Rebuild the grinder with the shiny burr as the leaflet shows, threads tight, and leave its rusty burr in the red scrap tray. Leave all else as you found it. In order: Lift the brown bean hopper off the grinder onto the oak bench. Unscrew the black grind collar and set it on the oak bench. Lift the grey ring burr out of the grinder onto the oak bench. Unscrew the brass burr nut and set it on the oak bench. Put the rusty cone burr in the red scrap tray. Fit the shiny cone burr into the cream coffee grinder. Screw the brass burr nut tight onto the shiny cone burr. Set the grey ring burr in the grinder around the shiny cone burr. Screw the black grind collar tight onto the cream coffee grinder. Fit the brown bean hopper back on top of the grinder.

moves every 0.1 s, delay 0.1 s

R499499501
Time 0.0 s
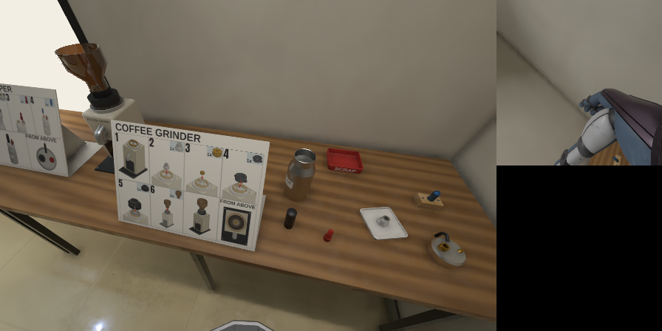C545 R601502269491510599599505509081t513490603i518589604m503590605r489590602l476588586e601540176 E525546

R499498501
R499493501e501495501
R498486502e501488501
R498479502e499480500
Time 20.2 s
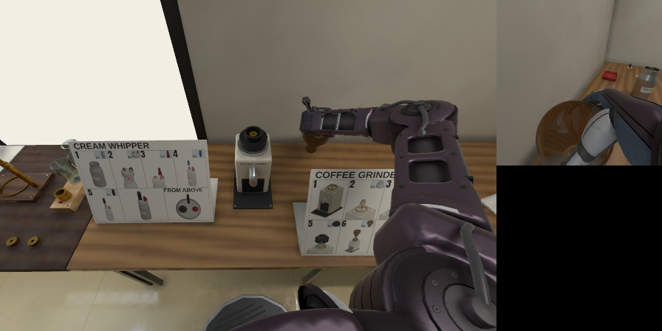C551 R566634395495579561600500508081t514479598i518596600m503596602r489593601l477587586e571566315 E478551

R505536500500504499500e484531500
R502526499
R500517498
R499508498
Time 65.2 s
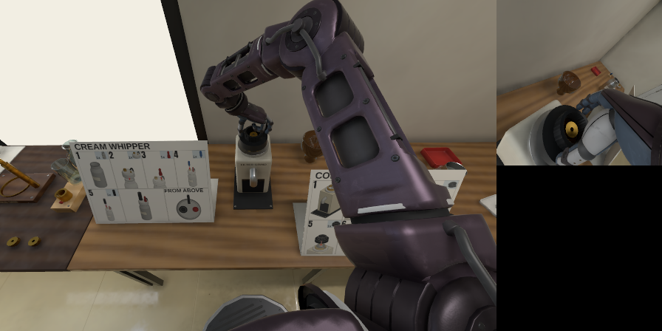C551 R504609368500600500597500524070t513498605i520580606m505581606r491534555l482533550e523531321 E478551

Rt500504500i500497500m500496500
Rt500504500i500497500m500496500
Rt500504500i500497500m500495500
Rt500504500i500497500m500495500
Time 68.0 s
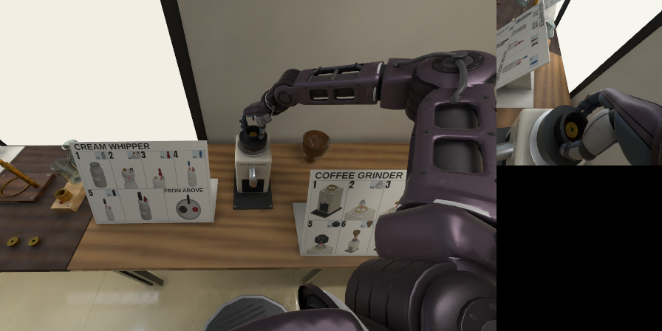C551 R503609368501600500417501555050t514508605i521570606m505571605r492535547l481535543e571547315 E478551

R499498499500453500500
R499500498500448500500
R498500498500453501500
R498500498500466501500e472507511
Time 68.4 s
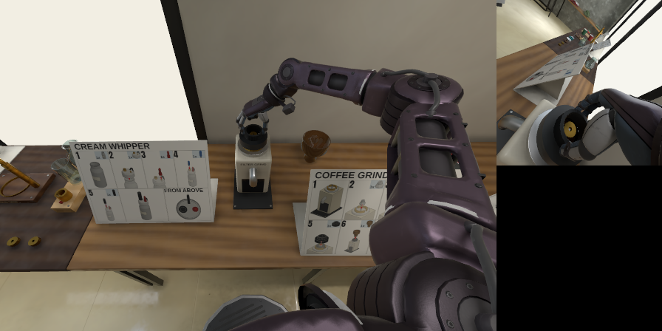C551 R503609368501600500400501494050t513508605i521570606m505571605r492535547l481535543e562555320 E478551

R499499498500478500500
R499499498500483499500
R499499498500484499500
R499500498500484499500e481496504
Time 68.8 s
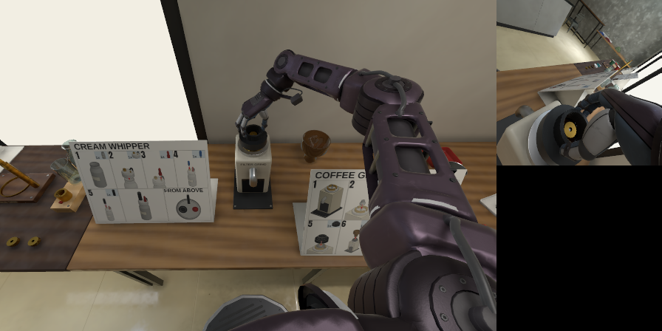C551 R503609368500600500407499463050t513508605i522570606m504571605r492535547l481535543e554556322 E478551

R498501497500483499500
R499499498501487499500
R499497499
R499496499
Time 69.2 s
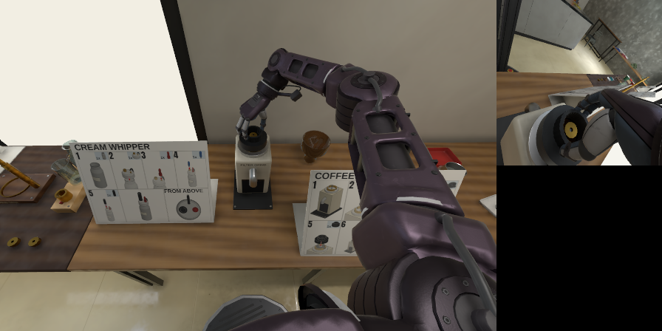C551 R503610367500600500415500447050t513508605i522570606m504570605r492535547l481535543e548554324 E478551

R500496498e494488501
R500497498
R500498499500500500500
hold
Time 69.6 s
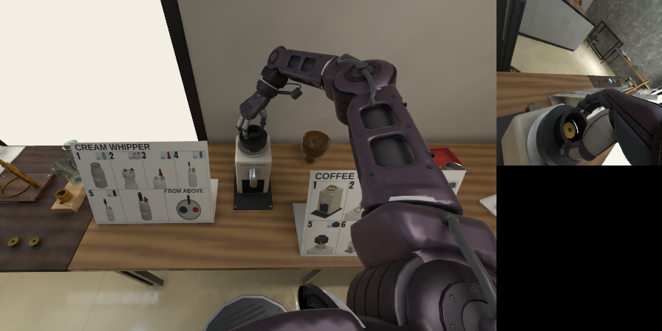C551 R503609368500600500416500446050t513508605i522570606m504570605r492535547l481535543e547550324 E478551

hold
hold
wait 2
R500499498
hold
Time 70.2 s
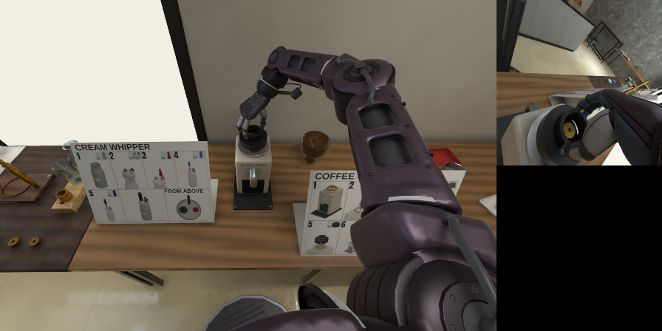C551 R503609368500600500416500445050t513508605i522570606m504570605r492535547l481535543e547550324 E478551

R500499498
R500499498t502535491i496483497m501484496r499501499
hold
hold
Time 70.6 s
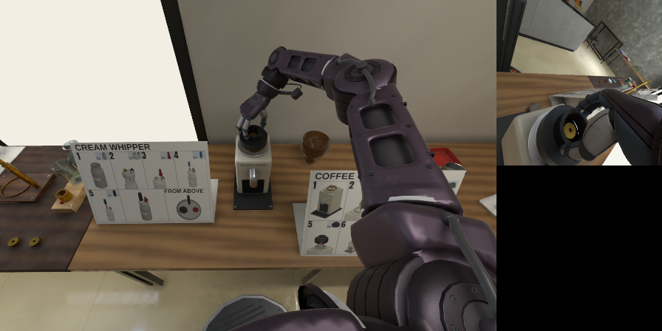C551 R504609367500600500416500445050t513508605i521570606m504571605r491536547l481535543e547550324 E478551

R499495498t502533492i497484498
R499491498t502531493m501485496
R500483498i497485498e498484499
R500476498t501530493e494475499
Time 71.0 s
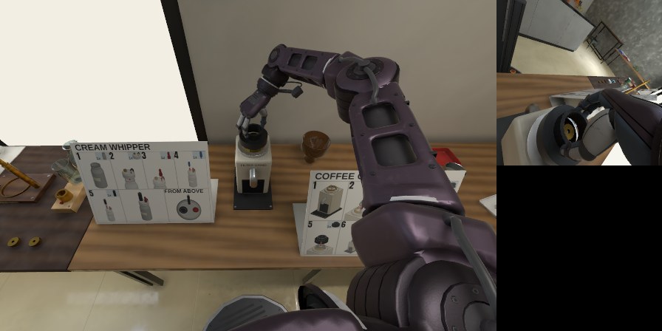C551 R503606367500600500416500445050t513508605i520571605m505571605r491536547l481535542e547547324 E478551

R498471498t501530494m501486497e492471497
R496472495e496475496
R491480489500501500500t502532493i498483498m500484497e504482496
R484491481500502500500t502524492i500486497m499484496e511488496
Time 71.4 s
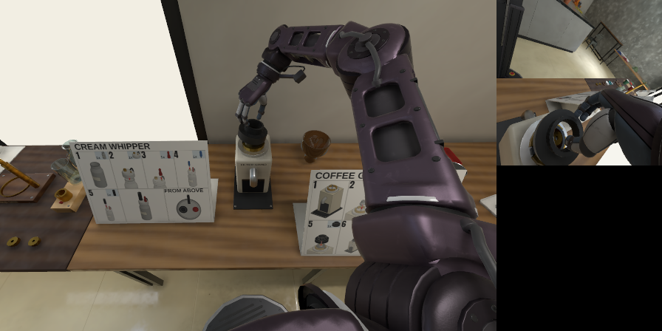C551 R502595366500600500416500446012t514533600i518557604m505558603r491536547l481535542e546537322 E478551

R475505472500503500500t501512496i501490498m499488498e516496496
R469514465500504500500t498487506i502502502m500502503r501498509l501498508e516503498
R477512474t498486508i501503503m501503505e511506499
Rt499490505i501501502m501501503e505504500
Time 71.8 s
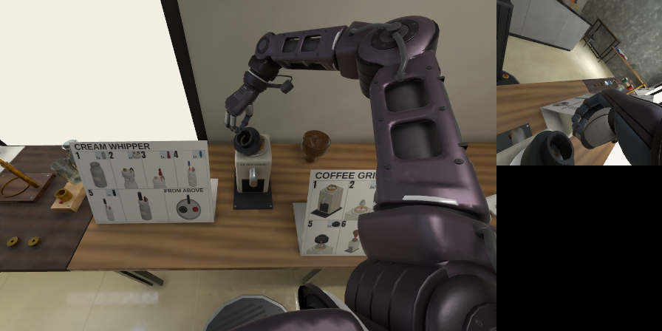C551 R493598356500600500414500449004t513535601i519552604m505552603r492534551l482533546e550536321 E478551

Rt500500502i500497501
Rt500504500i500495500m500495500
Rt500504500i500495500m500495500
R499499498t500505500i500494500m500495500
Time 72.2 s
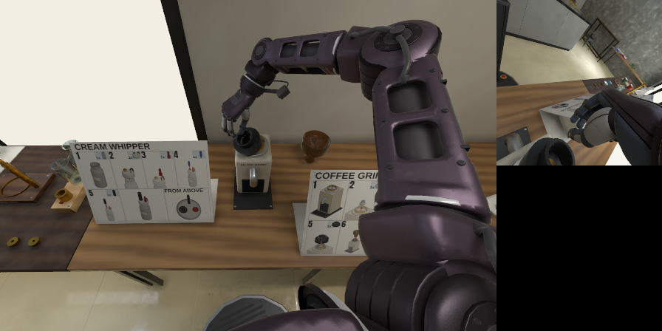C551 R492599355500600500414500450005t513532604i520550606m505549605r492534555l482533550e552537321 E478551

Rt500493500i500505500m500507500
R499499498501503499500t500478500i500520500m500521500
R499499499503506499500t500466500i500531500m500531500e508499498
R500500499505510498500t500469500i500529500m500528500
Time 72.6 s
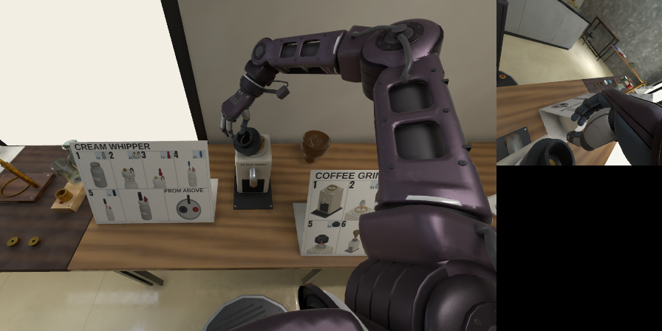C551 R492599355501600501412501452027t513521605i520560606m506561606r492534555l482533550e552537321 E478551

R500500499507514498500i500518499e517499495
R499500499508517498500e518498494
R498499500509518498500e517499494
R498499500509518497500e514496494
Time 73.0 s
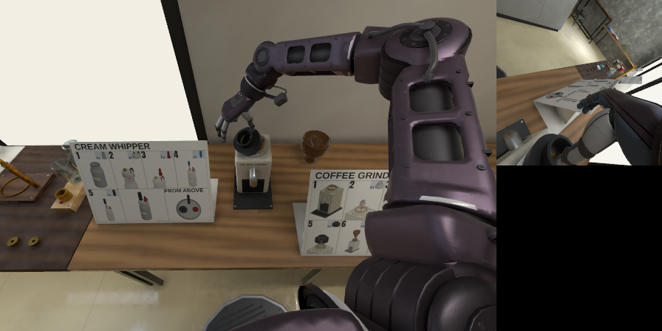C551 R492599355506599511404508473075t513495605i520583605m506583605r492534555l482533550e559535319 E478551

R498500499509518497500e511496495
R498500499509518497500e509495495
R499500499509518497500e506496496
R499500500508518497500e504496497
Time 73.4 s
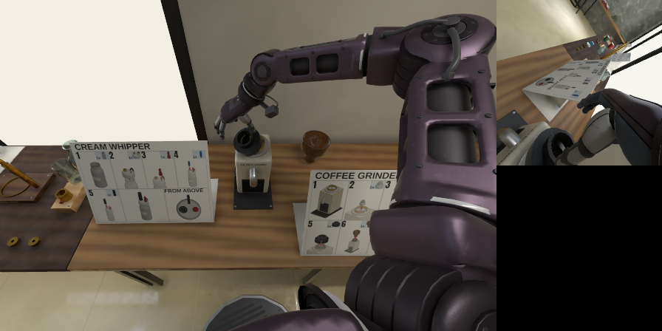C551 R492600356513597520401514496076t513495605i520583605m506583605r492534555l482533550e562534317 E478551

R498500500508518498500e502499499
R498501500509518497500e500502501
R498501500509519497500e499505502
R498500501509519497500
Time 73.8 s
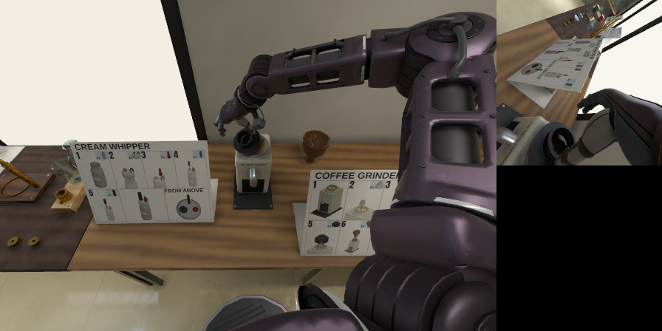C551 R492600357522594526404517522076t513495605i520583605m506583605r492534555l482533550e563533317 E478551

R498500501509518498500
R499500500509518497500
R499500500508516497500
R498500500506512498500
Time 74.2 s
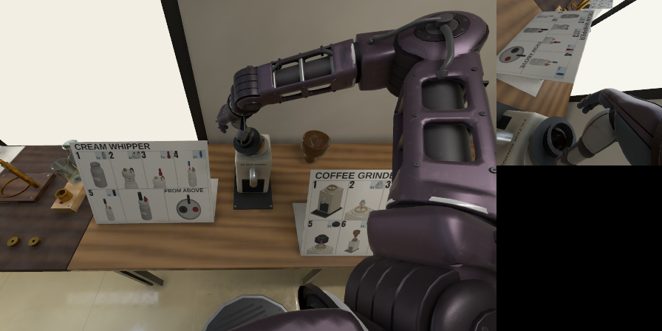C551 R492600357533589531413516547076t513495605i520583605m506583605r492534555l482533550e559533318 E478551

R499500500504508499500
hold
hold
hold
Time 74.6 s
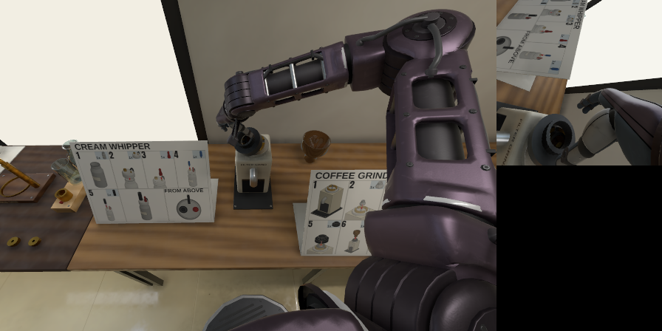C551 R492600358537587531418515556076t513495605i520583605m506583605r492534555l482533550e556533319 E478551

R499499498500500500500
hold
R499500499
R501503500
R503508502
R505514504
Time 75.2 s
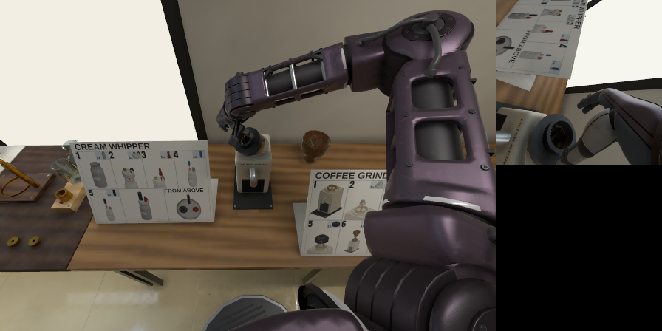C551 R492601358537587531418515556076t513495605i520583605m506583605r492534555l482533550e557534319 E478551

R507518506
R508519506500500499500
R506516505
R504511502
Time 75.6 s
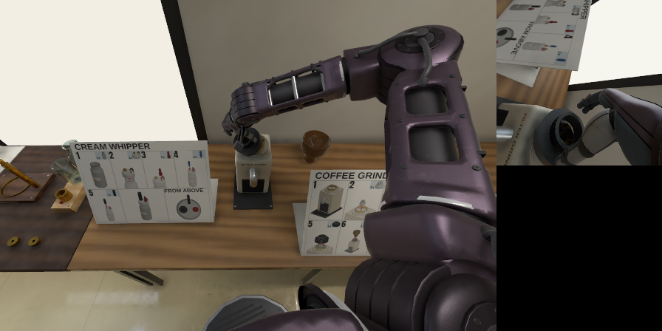C551 R495608361538587531418515556076t513495605i520583605m506583605r492534555l482533550e558539320 E478551

R502506500
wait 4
R499499499
R499499500
hold
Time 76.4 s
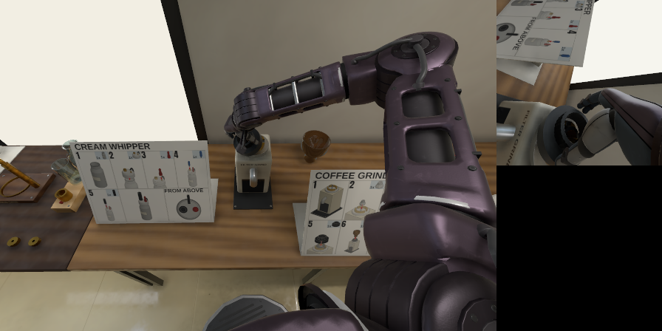C551 R496610361538587531418515556076t513495605i520583605m506583605r492534555l482533550e558540320 E478551

hold
Ri500499500m500499500
Rt500504500i500495500m500495500
hold
Ri500496500m500495500
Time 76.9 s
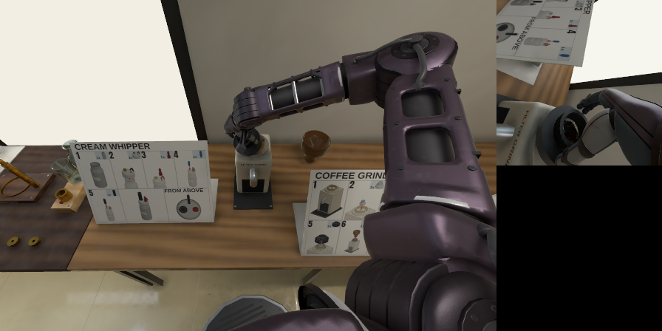C551 R496610362538587531418515556068t513498605i520579605m506579605r492534555l482533550e558540320 E478551

Rt500503500i500496500m500495500
Rt500503500i500495500m500495500
Rt500503500m500495500
Rt500503500i500496500m500495500
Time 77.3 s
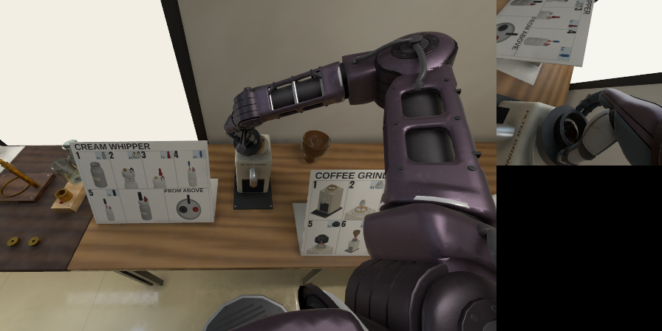C551 R496610361538587531418515556059t513502605i520574605m505574605r492534555l482533550e558540320 E478551

Rt500503500i500495500m500495500
Rt500503500m500495500
Rt500503500i500495500m500500499
Rt500501500i500499500m500499500
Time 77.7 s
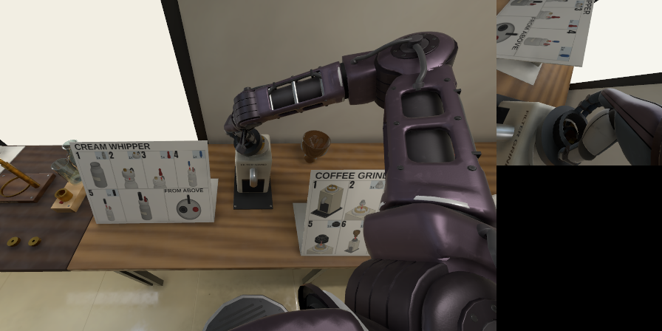C551 R496610361538587531418515556054t513503605i520570605m506571605r492534555l482533550e558540320 E478551

Rt500512500i499495500m500494499r500500499l500500498
R499499498t501522498i499490499m499488498r500500497
Rt501528496i499487498m499486497
R499498499i499487498l501500498
R499496499t501528496i499485498m500485497r500500498
R500491499r500500498l501500498
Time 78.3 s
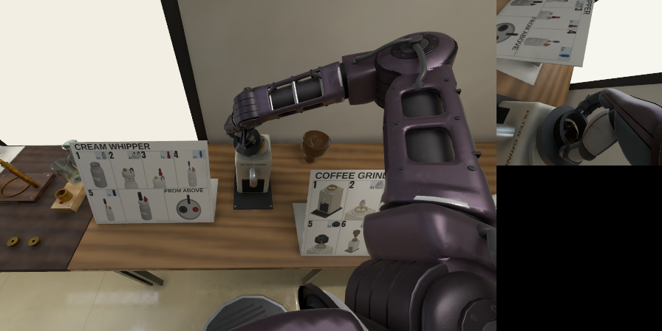C551 R496610361538587531418515556051t513506605i520569605m505569605r492534553l482533548e558540320 E478551

R501487500m500485496r500500498l500500498
R502485501498499503500e507490495
R503484501495498505500r499500498l500500498e511492494
R505484502491496508500e517494492
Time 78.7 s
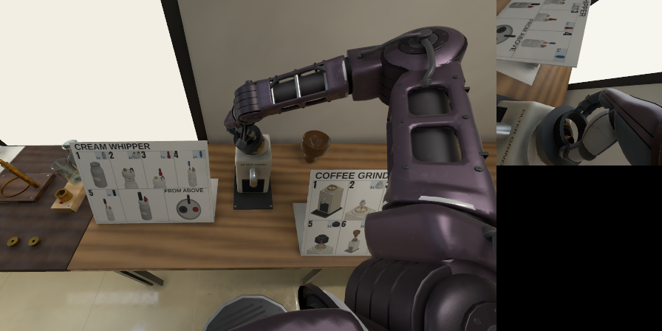C551 R496605362535589530418514555051t513506605i520569605m505569605r492534550l482533546e560536318 E478551

R506484503488495511500
R506485504487494513500r500501498l500501499
R506486504487494514500
R505486503487494514500
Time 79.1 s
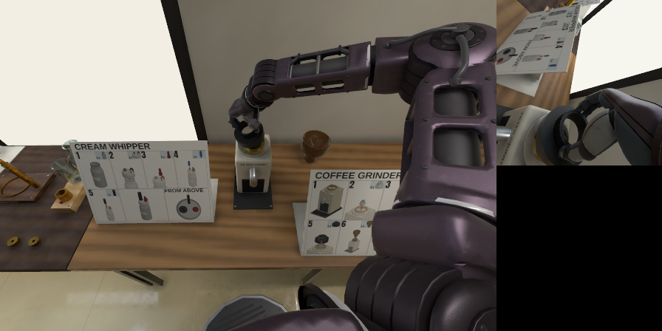C551 R498600363520597517412510547051t513505605i520568605m505569605r492534548l482534544e568537315 E478551

R505487503488494513500
R504489502490495510500r500501499l500501499
R503492501493496508500
R501495500496498505500
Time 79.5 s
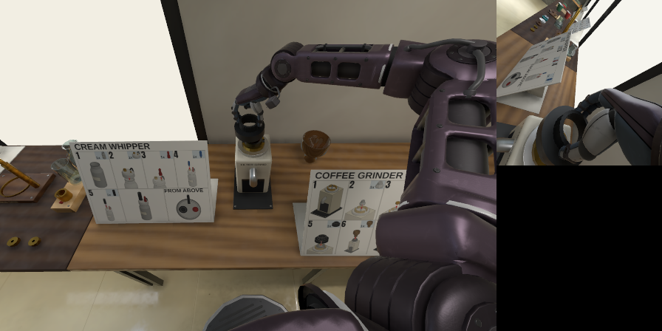C551 R500596364504600504408502540051t513505605i520568605m505569605r492535548l482535543e571540314 E478551

hold
hold
hold
hold
R499498497
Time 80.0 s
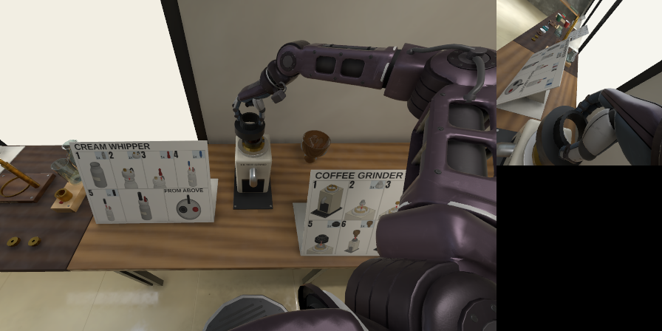C551 R500595364499600500408499538051t513505605i520568605m505569605r492535547l482535543e572542314 E478551

R497497494500499499500
R494500486500497499500
R490506477500494500500
R486515466500492500500
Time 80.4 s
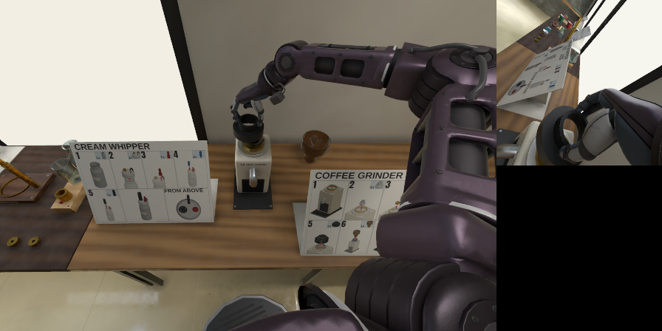C551 R499595361500600500407500536051t513505605i520568605m505569605r492535547l482535543e572541314 E478551

R483522458500490500500e501503500
R480526454500488500500e499502501
R479527453500488500500
R479528452500488500500
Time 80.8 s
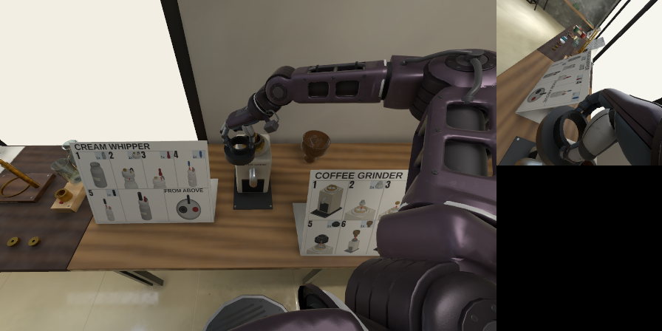C551 R492604345500600501402500522051t513505605i520568605m505569605r492535547l482535543e572542314 E478551

R480528452500488500500
R480529452499488500500
R480529454499488500500
R482532458500488500500
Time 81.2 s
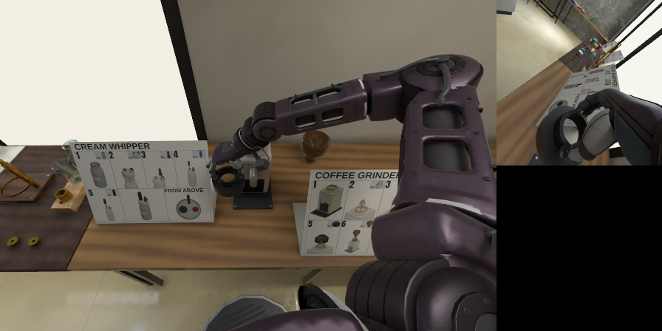C551 R484615327500600500400500506051t513505605i520568605m505569605r492535547l482535543e568545317 E478551

R484537463500488500500e479520510
R487543469500488500500e477524510
R489548475500489500500
R491551478500489501500
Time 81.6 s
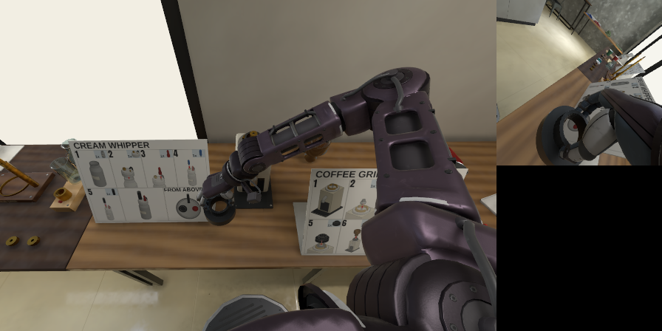C551 R478633312501600500401501487051t513505605i520568605m505569605r492535547l482535543e557556322 E478551

R492552480500489501500
R493550483500490500500
R494549486500491500500
R495543490500494500500
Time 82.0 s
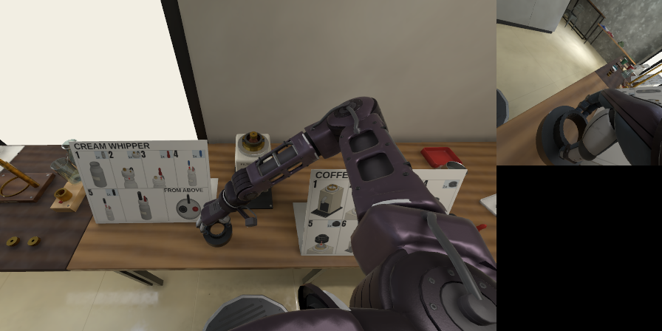C551 R475652306500600500403500475051t513505605i520568605m505569605r492535547l482535543e550566323 E478551

R497536494
R499526497501499500500
R500517499
R500509499
